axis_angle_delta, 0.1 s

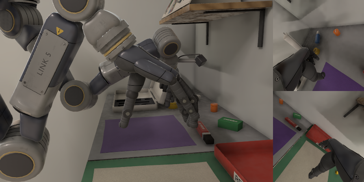R 449 -160 133, 0 0 -100, 100 0 0, 96, tips 15 -12 123, 21 106 124, 4 106 125, -13 107 122, -28 104 102. L 553 219 59, -16 8 -98, -46 -89 0, 31, tips 15 -15 125, 15 -78 126, 6 -43 75, -10 -40 66, -22 -39 60. Base. Camera 396 -544 274, 5 97 -22, 100 -6 -5

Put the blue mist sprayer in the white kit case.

right position: 0.0 0.0 0.0; rotation: -0.05 -1.00 0.07 0.1
left position: 2.9 0.4 -0.5; rotation: -0.24 -0.58 0.78 8.9; gripper: 3.1; thumb: 0.0 0.1 0.0; index: 0.0 0.0 0.0; middle: 0.0 -0.1 0.0; ring: 0.0 0.0 0.0; little: 0.0 0.0 0.0
base: 0.0 0.0 0.0
